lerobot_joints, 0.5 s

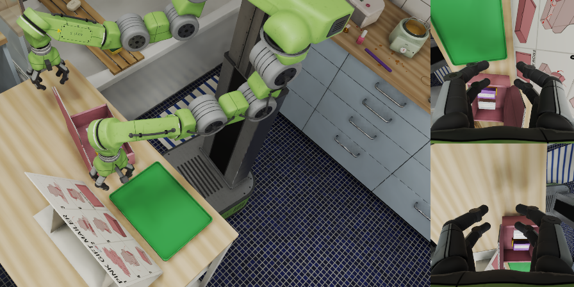R joints 13 12 61 43 113 155 -75, 566 -309 1020, 0 0 -100, -100 8 0, 47, tips 19 -31 146, 18 31 146, -18 31 147, -18 -31 146. L joints -9 6 74 30 125 142 -47, 565 121 1007, -1 0 -100, 100 -1 -1, 46, tips 18 31 146, 18 -31 146, -18 -31 146, -18 31 147. Torso joints 766. Base. Camera 778 657 2157, -41 -35 -84, -80 58 15
{"right_j1.pos": 12.9, "right_j2.pos": 11.6, "right_j3.pos": 61.2, "right_j4.pos": 43.0, "right_j5.pos": 113.4, "right_j6.pos": 155.4, "right_j7.pos": -74.7, "right_grip.pos": 37, "right_thumb_x.pos": 18.5, "right_thumb_y.pos": -31.2, "right_thumb_z.pos": 146.4, "right_index_x.pos": 18.4, "right_index_y.pos": 31.4, "right_index_z.pos": 146.5, "right_middle_x.pos": -18.4, "right_middle_y.pos": 31.5, "right_middle_z.pos": 146.6, "right_ring_x.pos": -18.4, "right_ring_y.pos": -31.1, "right_ring_z.pos": 146.4, "left_j1.pos": -9.1, "left_j2.pos": 6.2, "left_j3.pos": 73.7, "left_j4.pos": 29.7, "left_j5.pos": 124.6, "left_j6.pos": 141.8, "left_j7.pos": -47.1, "left_grip.pos": 37, "left_thumb_x.pos": 18.5, "left_thumb_y.pos": 31.5, "left_thumb_z.pos": 146.4, "left_index_x.pos": 18.4, "left_index_y.pos": -30.8, "left_index_z.pos": 146.5, "left_middle_x.pos": -18.4, "left_middle_y.pos": -30.8, "left_middle_z.pos": 146.4, "left_ring_x.pos": -18.4, "left_ring_y.pos": 31.1, "left_ring_z.pos": 146.6, "t1.pos": 766.1, "forward.pos": 0.0, "left.pos": 0.0, "turn_left.pos": 0.0}

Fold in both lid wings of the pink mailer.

{"right_j1.pos": 13.0, "right_j2.pos": 11.3, "right_j3.pos": 61.6, "right_j4.pos": 43.0, "right_j5.pos": 113.3, "right_j6.pos": 155.6, "right_j7.pos": -74.9, "right_grip.pos": 37, "right_thumb_x.pos": 18.5, "right_thumb_y.pos": -31.3, "right_thumb_z.pos": 146.4, "right_index_x.pos": 18.4, "right_index_y.pos": 31.5, "right_index_z.pos": 146.4, "right_middle_x.pos": -18.4, "right_middle_y.pos": 31.6, "right_middle_z.pos": 146.5, "right_ring_x.pos": -18.4, "right_ring_y.pos": -31.4, "right_ring_z.pos": 146.4, "left_j1.pos": -8.9, "left_j2.pos": 17.6, "left_j3.pos": 66.4, "left_j4.pos": 24.9, "left_j5.pos": 126.5, "left_j6.pos": 139.4, "left_j7.pos": -49.5, "left_grip.pos": 37, "left_thumb_x.pos": 18.5, "left_thumb_y.pos": 31.7, "left_thumb_z.pos": 146.3, "left_index_x.pos": 18.4, "left_index_y.pos": -31.2, "left_index_z.pos": 146.5, "left_middle_x.pos": -18.4, "left_middle_y.pos": -31.2, "left_middle_z.pos": 146.4, "left_ring_x.pos": -18.4, "left_ring_y.pos": 31.1, "left_ring_z.pos": 147.3, "t1.pos": 766.1, "forward.pos": 0.0, "left.pos": 0.0, "turn_left.pos": 0.0}
